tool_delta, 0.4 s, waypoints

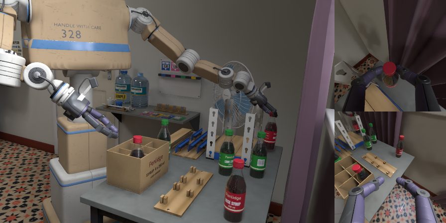R -138 229 730, 77 62 13, 16 1 -99, 26, tips 0 -22 146, 0 21 146. L 509 274 1265, 74 64 19, 25 0 -97, 22, tips 0 18 145, 0 -21 146. Base. Camera 471, 1 22 98, 100 -5 0

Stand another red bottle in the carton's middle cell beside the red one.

R500500500500500500501i500500500 L551492434492500506485t500480491i500530486 B500500500
